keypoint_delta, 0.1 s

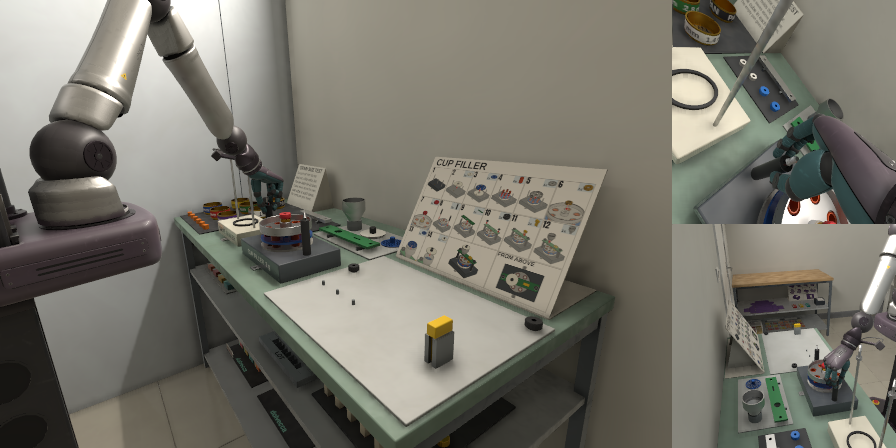R -217 248 1076, 3 100 0, 54 -1 84, 17, tips 15 30 125, 24 60 126, 6 63 125, -10 43 56, -22 41 51. Base. Camera 382, -1 28 96, 100 5 0

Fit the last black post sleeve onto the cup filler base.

R507474501486500481513499519t500484499i500516500m500516500r500498503l500498502 B500500500
